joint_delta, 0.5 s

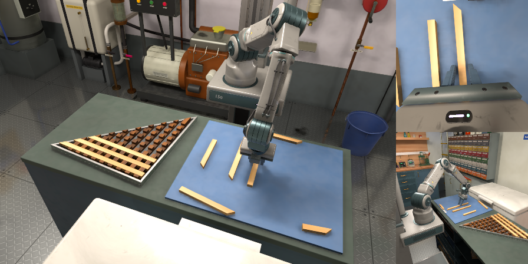R joints -38 51 -27 94 29 66 -4, 491 177 32, -41 -1 -91, -2 100 0, 30. Torso joints 513. Base. Camera 1286 243 791, -73 -27 -63, -35 94 0

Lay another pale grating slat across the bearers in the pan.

R500502501499500499500470 B500500500
